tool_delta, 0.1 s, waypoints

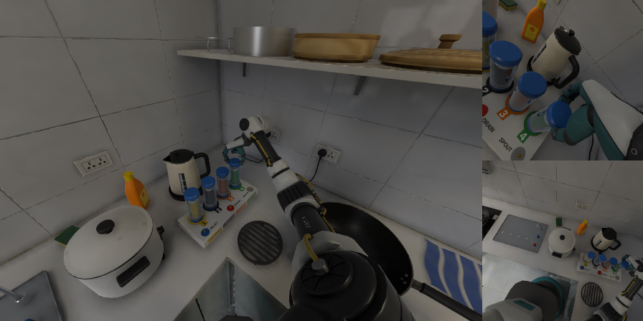R -19 464 639, 1 100 1, -94 1 35, 50, tips 14 15 124, 24 79 125, 7 80 125, -10 40 59, -21 40 53. Base. Head -45 34. Camera 1465, 1 58 81, 100 -2 0

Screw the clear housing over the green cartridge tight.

R500500500500500553486t502520496i499490498m500490497r500500500l500501498 B500500500 E504501
